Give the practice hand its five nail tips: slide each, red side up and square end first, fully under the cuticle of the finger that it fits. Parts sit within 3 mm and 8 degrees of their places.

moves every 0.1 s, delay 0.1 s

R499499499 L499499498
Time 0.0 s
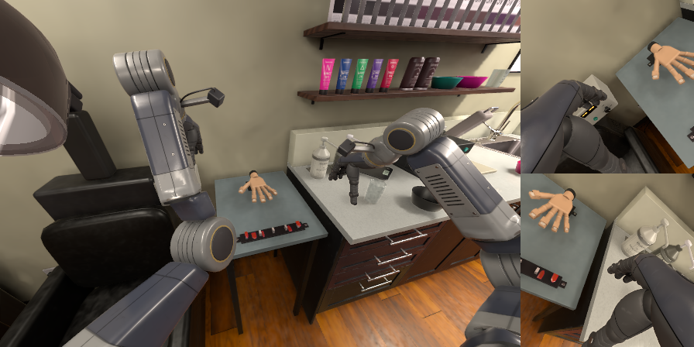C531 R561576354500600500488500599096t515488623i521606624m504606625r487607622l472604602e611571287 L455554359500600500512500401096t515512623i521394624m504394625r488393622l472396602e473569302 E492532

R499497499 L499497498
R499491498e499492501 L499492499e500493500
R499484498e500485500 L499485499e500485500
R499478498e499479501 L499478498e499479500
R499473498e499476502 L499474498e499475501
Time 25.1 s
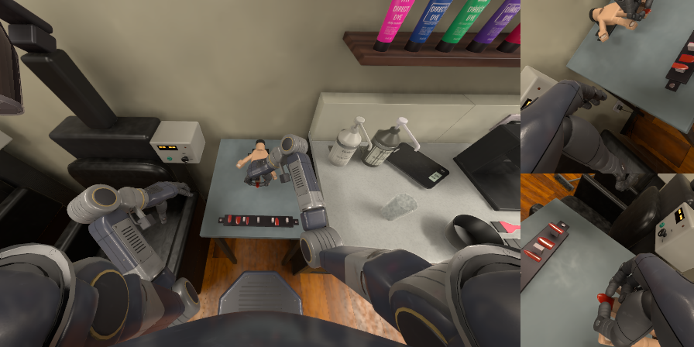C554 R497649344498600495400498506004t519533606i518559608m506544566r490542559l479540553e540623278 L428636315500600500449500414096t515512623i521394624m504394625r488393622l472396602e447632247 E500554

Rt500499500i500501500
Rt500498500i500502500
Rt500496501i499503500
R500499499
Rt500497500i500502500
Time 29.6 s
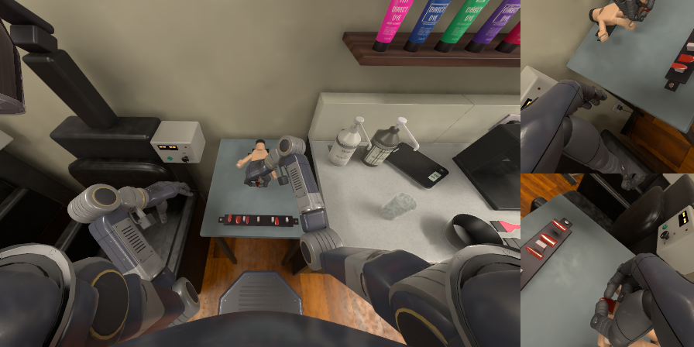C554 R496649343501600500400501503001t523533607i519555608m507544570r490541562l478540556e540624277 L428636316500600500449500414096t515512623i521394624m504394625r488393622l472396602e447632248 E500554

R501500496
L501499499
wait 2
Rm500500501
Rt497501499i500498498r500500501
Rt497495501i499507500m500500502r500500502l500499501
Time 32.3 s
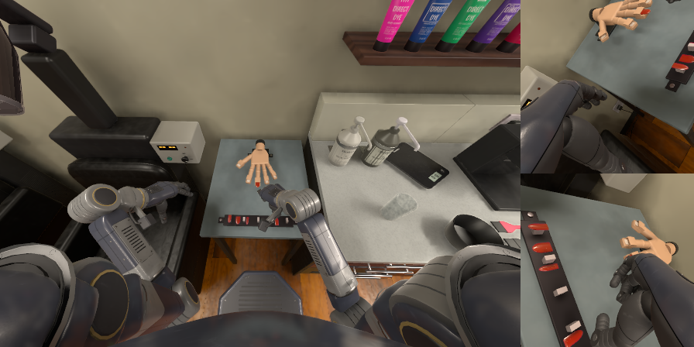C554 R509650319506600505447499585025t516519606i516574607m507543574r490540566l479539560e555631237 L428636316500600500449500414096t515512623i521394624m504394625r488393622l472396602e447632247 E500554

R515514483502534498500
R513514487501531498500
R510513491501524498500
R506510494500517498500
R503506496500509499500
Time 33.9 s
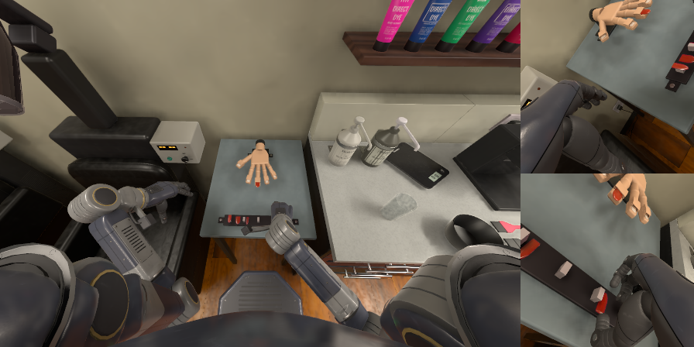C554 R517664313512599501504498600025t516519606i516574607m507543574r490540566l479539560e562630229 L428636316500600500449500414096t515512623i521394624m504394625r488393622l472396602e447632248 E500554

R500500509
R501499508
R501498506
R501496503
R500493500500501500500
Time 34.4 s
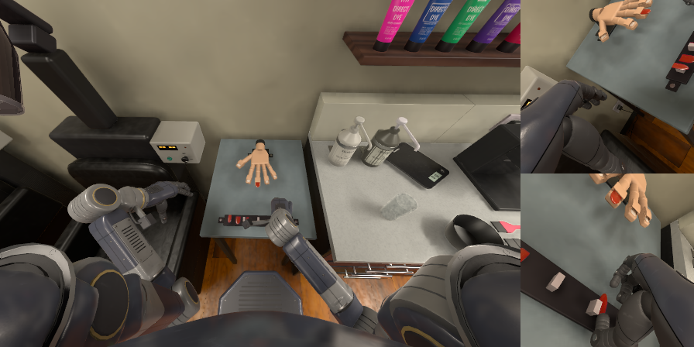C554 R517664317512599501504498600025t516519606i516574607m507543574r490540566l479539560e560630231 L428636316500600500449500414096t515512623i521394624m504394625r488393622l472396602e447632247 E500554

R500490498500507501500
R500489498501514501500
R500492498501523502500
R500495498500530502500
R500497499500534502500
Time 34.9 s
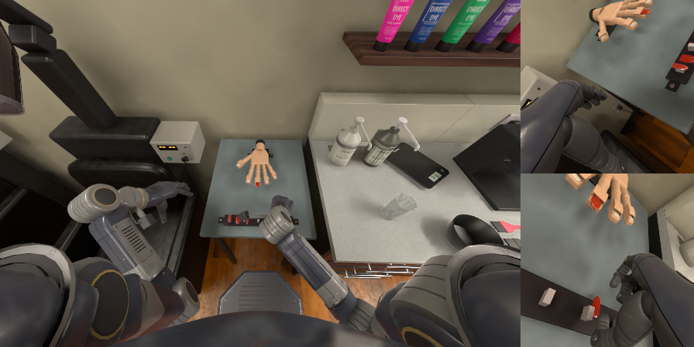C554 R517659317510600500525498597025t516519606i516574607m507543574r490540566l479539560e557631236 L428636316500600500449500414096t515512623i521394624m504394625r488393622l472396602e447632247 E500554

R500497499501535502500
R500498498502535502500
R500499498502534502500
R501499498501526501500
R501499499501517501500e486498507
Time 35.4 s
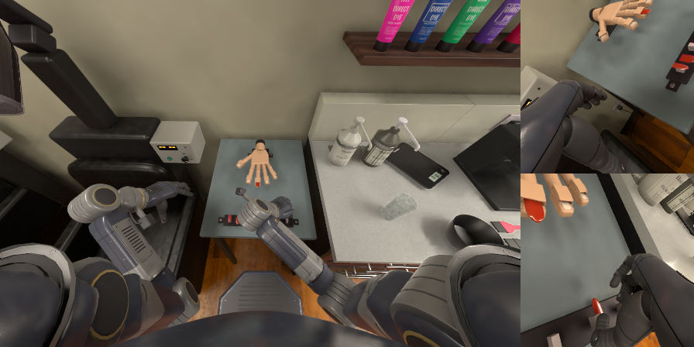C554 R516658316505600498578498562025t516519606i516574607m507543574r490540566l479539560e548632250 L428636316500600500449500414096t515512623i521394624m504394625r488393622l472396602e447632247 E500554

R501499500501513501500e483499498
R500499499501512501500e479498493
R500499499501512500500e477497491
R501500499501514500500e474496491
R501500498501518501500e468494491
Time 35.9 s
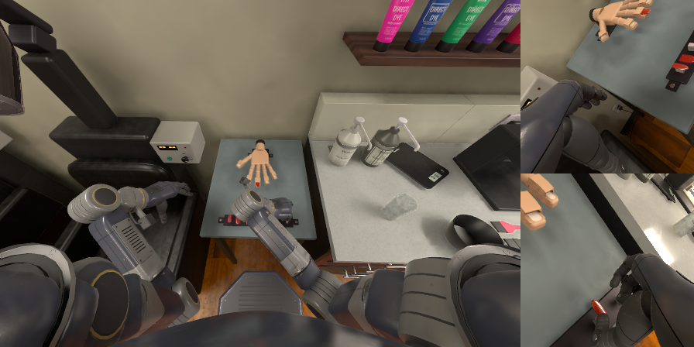C554 R516658316503600498593498536025t516519606i516574607m507543574r490540566l479539560e536630249 L428636316500600500449500414096t515512623i521394624m504394625r488393622l472396602e447632247 E500554

R501500498501521501500e463490491
R501500498501521500500e465488494
R501500498501518500500e473489498
R501500498501513500500
hold
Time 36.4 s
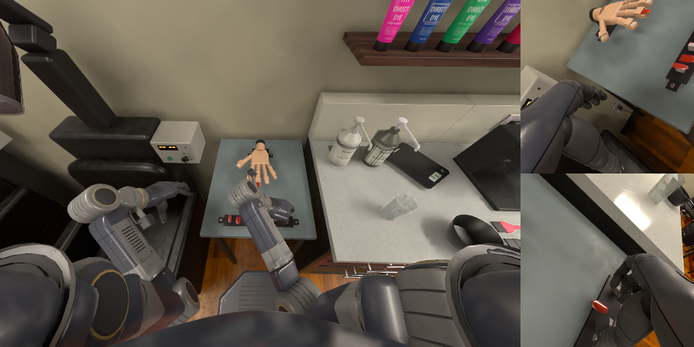C554 R516658316501600500600499501025t516519606i516574607m507543574r490540566l479539560e520625247 L428636316500600500449500414096t515512623i521394624m504394625r488393622l472396602e447632247 E500554

hold
hold
hold
hold
R501500499t500503500i500497500e495498497
R501501499t501511500i501490500e493497496
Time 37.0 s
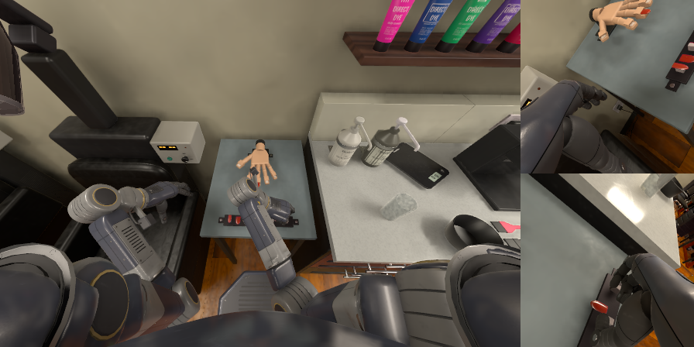C554 R516658316501600500600499498025t516519606i516574607m507543574r490540566l479539560e520625247 L428636316500600500449500414096t515512623i521394624m504394625r488393622l472396602e447632247 E500554

R500502498t500503499i500497499m500500499r500500499l500500499e495498496
R500503498t500499500i500498500m499500500r500499500l501500500e497499496
R500504498t501500500i500496500e497499496
R500504498500499501500t501502501i501496501e497499496
R500505498t500504500i500496500e498499496
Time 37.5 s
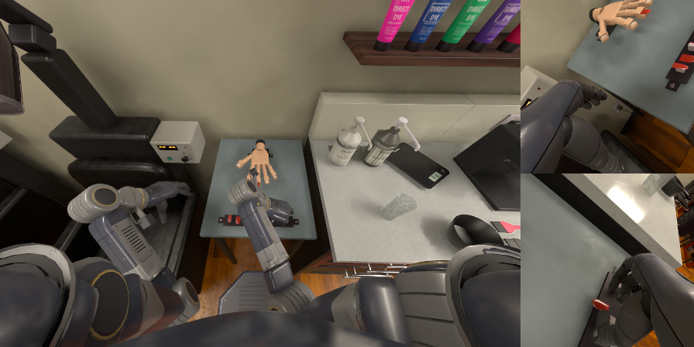C554 R516660315501600500600499498017t517523606i517568607m506543574r490540566l479539560e518624245 L428636316500600500449500414096t515512623i521394624m504394625r488393622l472396602e447632247 E500554

R501507498t500504500r500501500e498498496
R501508499t500503499i500496499m501500500r500501499l500500499
R500508499t501508497i502491496m501500497r500500497l500500498
R501506499t501511495i502488494r500500497l500500497
R501504499t500500501i499503501m500500501r500500501l500500501
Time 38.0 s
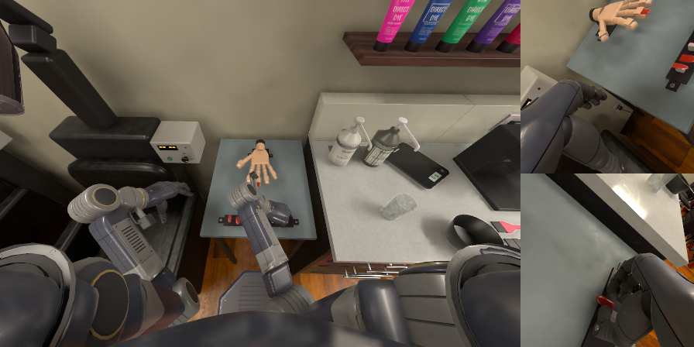C554 R516664315500600500600500499004t518532605i519559605m507543572r490540564l479539558e517624243 L428636316500600500449500414096t515512623i521394624m504394625r488393622l472396602e447632247 E500554

hold
hold
Rm499501503
Rt500498501i500502501
Rt500502501i500497501m500501501
Rt500504501
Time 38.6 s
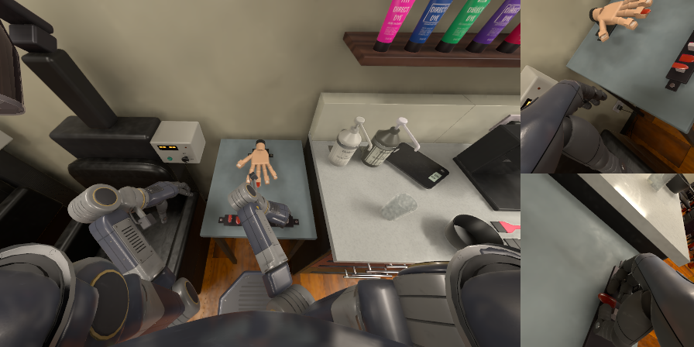C554 R516664315501600500600499499007t518531606i518563607m506543574r490540566l479539560e517624243 L428636316500600500449500414096t515512623i521394624m504394625r488393622l472396602e447632247 E500554

Ri500496501
Rt500503500i501496500
Rt500502500i501496501
Rt500498500i500499500
Rt500501498i500498498m500500498r500500499l500500499
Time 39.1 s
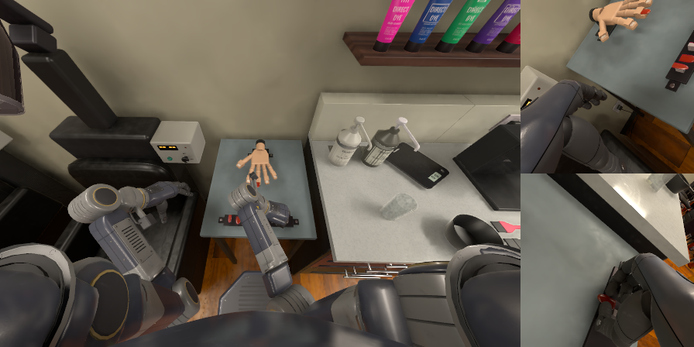C554 R516664315501600500600499499002t518534607i519559608m506543574r490540566l479539560e517624243 L428636316500600500449500414096t515512623i521394624m504394625r488393622l472396602e447632247 E500554

Rt500503497i500497497m500500497r500500497l501500497
Rt500504498m500500497
R501500499t500505498i501496499m500500497r500500497l501501497
R502498499m500500497r500500497l501500497
R502495499m500500497l500500498
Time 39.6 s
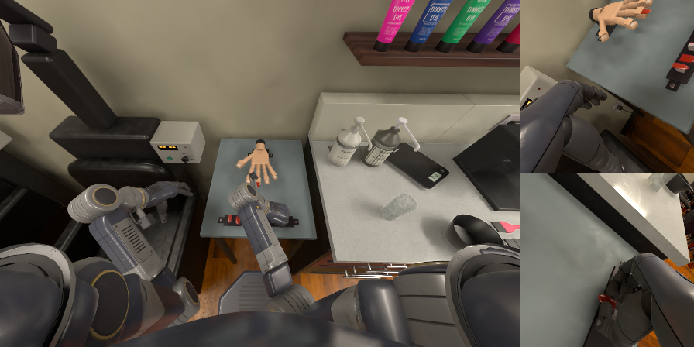C554 R516664315501600500600499499002t518534606i519559607m507543569r490540562l479540556e517624243 L428636316500600500449500414096t515512623i521394624m504394625r488393622l472396602e447632247 E500554

R501491499i500495498m500500497r500500497l500500498
R500489499
R501489499m500500497r500501497l500501498e493496498
R501491499e491495497
R500493499e493496497
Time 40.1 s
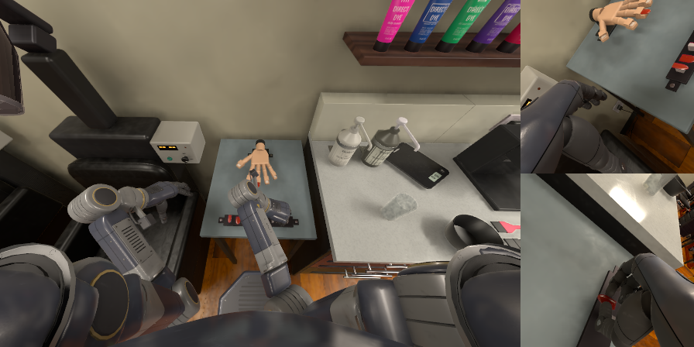C554 R516660315500600500600500499002t518534606i518559608m507543566r490540558l479540553e516623243 L428636316500600500449500414096t515512623i521394624m504394625r488393622l472396602e447632247 E500554

Rm500501498r500501498l500501498e496498498
hold
R501499499
Rm500501499r499502499
hold
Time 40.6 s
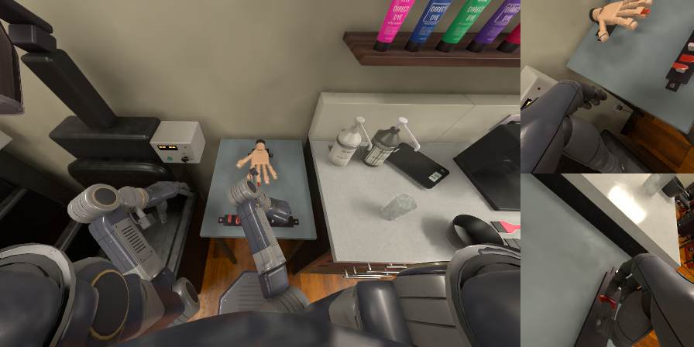C554 R516658315500600500600500499003t518534606i518559608m507544563r490542556l478541551e514622242 L428636316500600500449500414096t515512623i521394624m504394625r488393622l472396602e447632247 E500554

hold
R500498500501495500500
R498495501501489500500
R495492502500481501500
R493490504500473501500
R490490506500468501500
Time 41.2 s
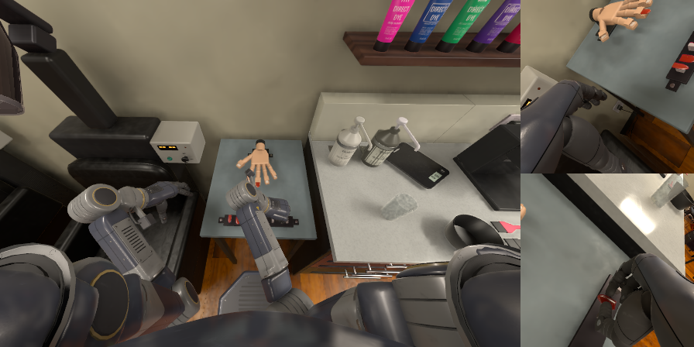C554 R514656316500600500599500515003t518534606i518559608m507545563r490543556l478541551e517623240 L428636316500600500449500414096t515512623i521394624m504394625r488393622l472396602e447632247 E500554

R488491507500465501500
R487492508500464502500
R486492509500464502500
R486493510500463502500
R486494510500463501500
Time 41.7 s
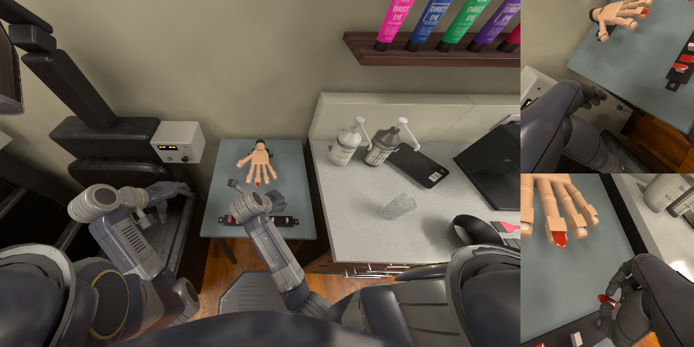C554 R506651321497600499564502577003t518534606i518559608m507545563r490543556l478541551e532629239 L428636316500600500449500414096t515512623i521394624m504394625r488393622l472396602e447632247 E500554

R485495510500464501500
R485496510499464501500
R486496510499464501500
R486496511499463501500
R486496511499463501500
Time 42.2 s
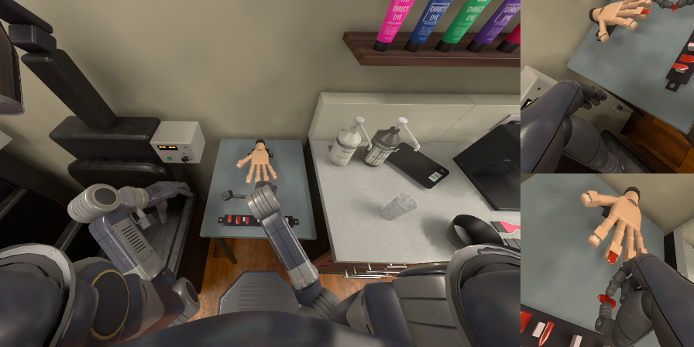C554 R498649327498600495499505600003t518534606i518559608m507545563r490543556l478541551e535630242 L428636316500600500449500414096t515512623i521394624m504394625r488393622l472396602e447632247 E500554

R486497512498464501500
R486498512498464500500
R486498512499463500500
R487499513499463500500
R489499514499464500500t501504499i501494497
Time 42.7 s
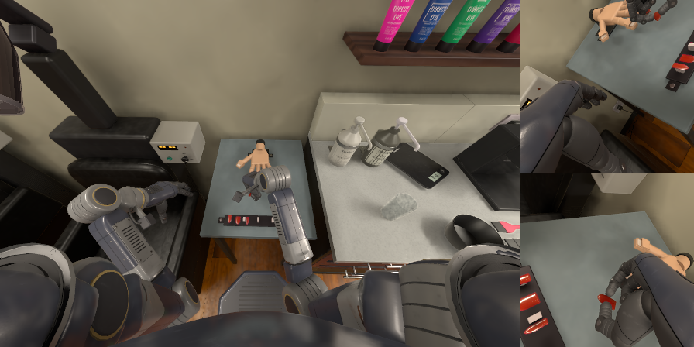C554 R491648333502600492441508581003t518534606i518559608m507545563r490543556l478541551e526627251 L428636316500600500449500414096t515512623i521394624m504394625r488393622l472396602e447632247 E500554

R492500514499466500500e481484533
R494500512500470500500e485484531
R496500509500478500500t500506497
R499501505500486500500
R501500502500493500500
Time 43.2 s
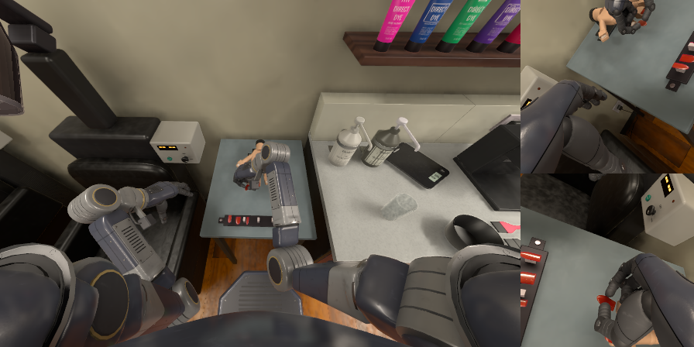C554 R486648341507599492406509533003t518533607i519557607m507545563r490543556l478541551e517619268 L428636315500600500449500414096t515512623i521394624m504394625r488393622l472396602e447632247 E500554

hold
hold
hold
R500500500500500500500
R500500501
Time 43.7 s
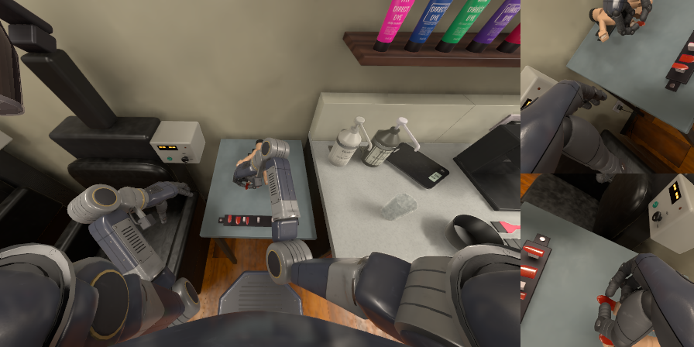C554 R486648341507599492405509529003t518533607i518557607m507545563r490543556l478541551e517619269 L428636315500600500449500414096t515512623i521394624m504394625r488393622l472396602e447632247 E500554

R501500502500499500500
R501501503499499501500
R501501505499499501500
R502500506
R502500506
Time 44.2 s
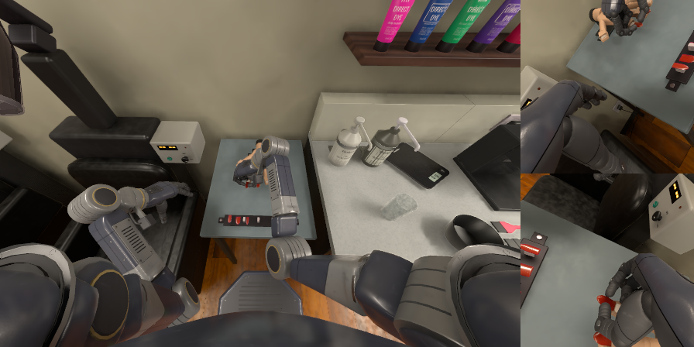C554 R486649344507599491404509527003t518533607i518557607m507545563r490543556l478541551e517617272 L428636315500600500449500414096t515512623i521394624m504394625r488393622l472396602e447632247 E500554

R502501505
R502501504i501496498
R502500504
R502499503t501506497
R502499503
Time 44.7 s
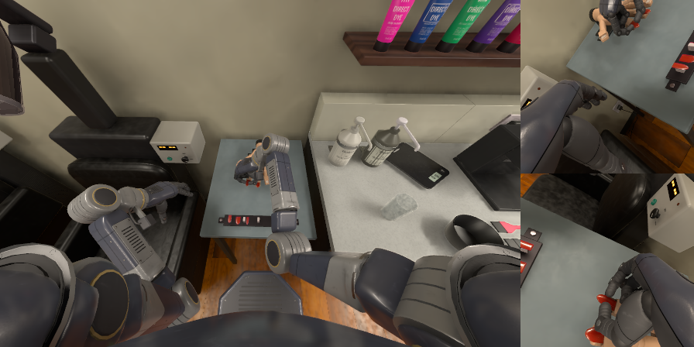C554 R487649346507599491404509527003t518534607i519557607m507545563r490543556l478541551e517616274 L428636316500600500449500414096t515512623i521394624m504394625r488393622l472396602e447632247 E500554

hold
Rt500506497
hold
hold
R501500500500500500500
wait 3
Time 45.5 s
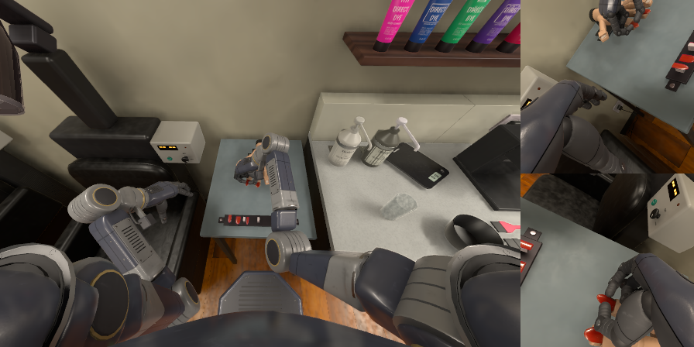C554 R487649347507599491404509527003t518533607i519557607m507545563r490543556l478541551e516616275 L428636316500600500449500414096t515512623i521394624m504394625r488393622l472396602e447632247 E500554

Rt500504498i500498499
Rt500501500i500499500
Rt500499500i500501500
Rt500497500i500503500
Rt500497500
hold
Rt500498500i500502500
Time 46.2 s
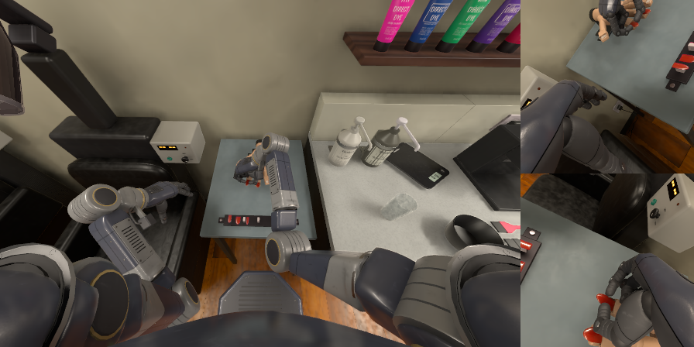C554 R487649347507599491404509527006t519531607i519559607m507545563r490543556l478541551e517616275 L428636315500600500449500414096t515512623i521394624m504394625r488393622l472396602e447632247 E500554

R502499500
R502499500501500500500
R501499498502501501500
R499499494502501502500t499501500i499501500m500499504r500498504l500499503
R499500491504501503500m500499505
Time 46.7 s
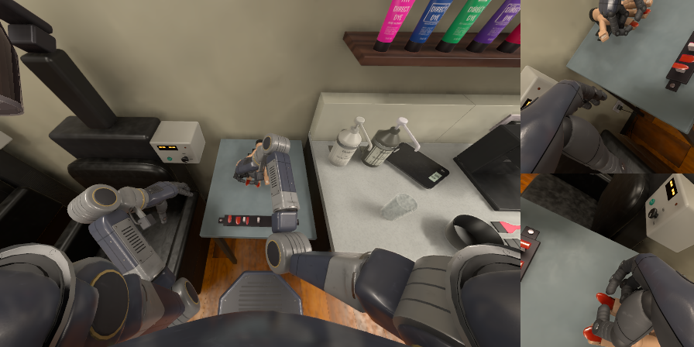C554 R487649346506600493404507528008t519530607i519561607m507545563r490542556l478541551e517617273 L428636315500600500449500414096t515512623i521394624m504394625r488393622l472396602e447632247 E500554

R499500490505501504500i499501501m500499507r500499503
R499500492505500504500m500500506r501498503l501498503
R499500495504500503500t499501500m500500505r501498504l501498503
Rm500500502l501499503
R500500499500500501500m500500502r500500502
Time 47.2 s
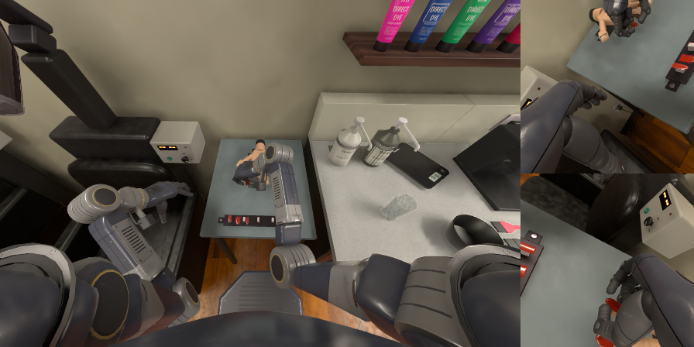C554 R486650343500600500404500529007t518531607i518562608m507544572r491539562l479539556e519621267 L428636315500600500449500414096t515512623i521394624m504394625r488393622l472396602e447632247 E500554

Rr499500502l500500502
Rm499500502
R501499499t500505500i500495500r500501502l500500502
Rm500500501r500501502
Ri500495500
Rt500497500i501495500
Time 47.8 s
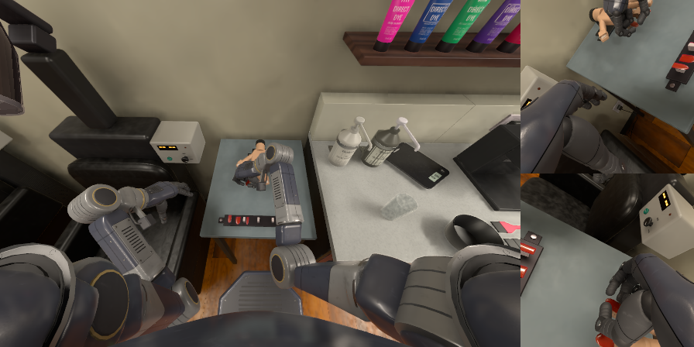C554 R486650344500600500404500529000t517535607i518558608m506543574r490540566l478539559e519621267 L428636315500600500449500414096t515512623i521394624m504394625r488393622l472396602e447632247 E500554

Ri501495500
Ri500497500
Rt501504497i501497497m500500499r500500499
Rt501511495i501492494m500500497r500500497l501501498
Rt502517491i503487491
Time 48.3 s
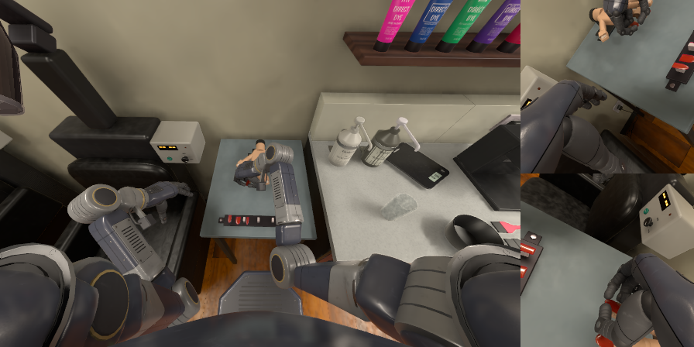C554 R486650344500600500404500529000t518535605i519553607m507543574r490540566l478539559e519621267 L428636315500600500449500414096t515512623i521394624m504394625r488393622l472396602e447632247 E500554

Rt501512495i502490494m500500497r500500497l501501497
Rt501508497i502492496m500500497r500500497
Rt500505498i501495497m500500497r500500497l500500498
Rt500501500i499498499m500500497r500501498l500500498
hold
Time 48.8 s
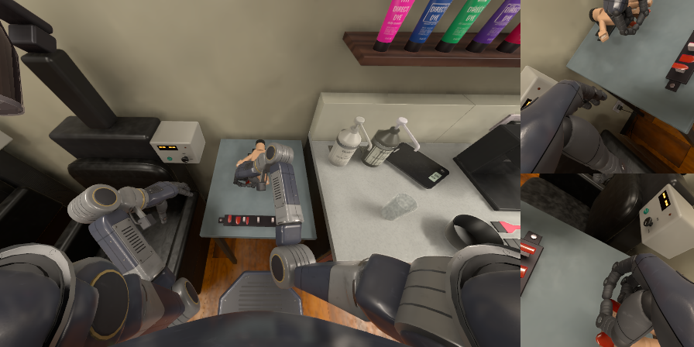C554 R486649343500600500404500529000t518537605i522551607m507544569r490540561l479540556e519621267 L428636316500600500449500414096t515512623i521394624m504394625r488393622l472396602e447632247 E500554

Rt500502500i500497499m500500501r500501501l500500501
Ri500497499
R502499501t500503499
R503499502i500497498m500500501
R505499504
